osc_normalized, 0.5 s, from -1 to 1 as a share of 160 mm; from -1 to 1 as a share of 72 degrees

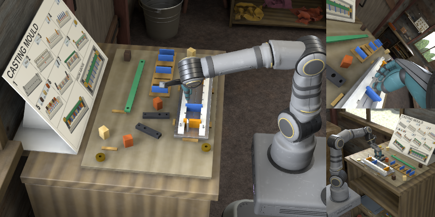R 399 -35 83, -1 -3 -100, 0 -100 3, 12, tips 12 27 105, 20 52 105, 6 52 105. Base. Camera 360 1114 1112, 7 -72 -69, -100 -9 -1

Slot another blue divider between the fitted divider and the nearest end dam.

[0.476, -0.372, -0.059, 0.024, -0.004, -0.007, 0.64, 0.000, 0.000, 0.000, 0.000, 0.000, 0.000, -0.006, 0.002, 0.000, 0.000, 0.000, 0.000]
